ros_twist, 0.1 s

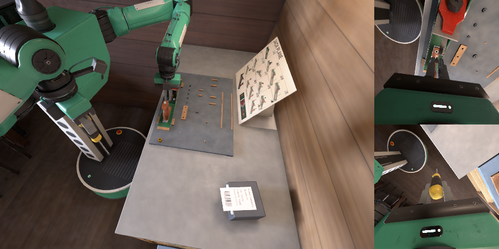R 376 -256 335, -1 1 -100, 94 -35 -1, 28. L 443 122 106, 2 -9 -100, 96 28 -1, 9. Base. Camera 694 -435 716, -15 57 -81, 95 31 4

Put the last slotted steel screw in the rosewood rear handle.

right_twist: {linear: {x: 0.000, y: 0.000, z: 0.000}, angular: {x: 0.00, y: 0.00, z: 0.00}}
right_gripper: {position: 0.000}
left_twist: {linear: {x: -0.001, y: -0.007, z: -0.085}, angular: {x: 0.00, y: 0.00, z: 0.00}}
left_gripper: {position: 0.000}
cmd_vel: {linear: {x: 0.000, y: 0.000}, angular: {z: 0.00}}
